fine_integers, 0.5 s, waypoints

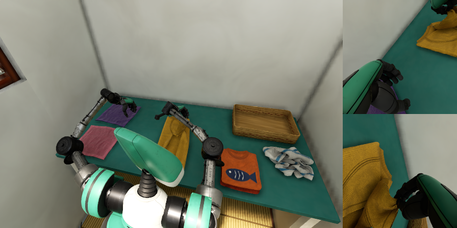R 715 -2 903, 15 -53 -84, 95 31 -2, 0, tips 14 50 119, 22 57 126, 5 57 125, -13 50 122, -28 52 110. L 621 332 963, 1 -1 -100, -94 34 -1, 44, tips 15 -17 125, 21 -76 125, 4 -76 125, -13 -76 121, -28 -79 109. Base. Camera -135 -209 1651, 74 25 -62, 30 -95 -4
71476,-207,90259,15496,21410,-4871,0,1400,4971,11928,2165,5702,12575,469,5698,12518,-1267,5004,12204,-2765,5185,10953,62083,33165,96342,-17969,25729,-170,4408,1451,-1721,12464,2092,-7639,12541,410,-7619,12540,-1279,-7649,12138,-2788,-7913,10942,0,0,0

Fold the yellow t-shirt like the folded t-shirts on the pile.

72089,-5081,92399,18079,20906,-3506,0,2046,7505,10320,1902,3328,11448,509,4488,11905,-1267,4997,12205,-2756,5181,10954,62101,33159,96324,-17969,25727,-153,4432,1464,-1698,12465,2088,-7645,12538,413,-7625,12536,-1276,-7655,12135,-2784,-7931,10940,-1,-1,0
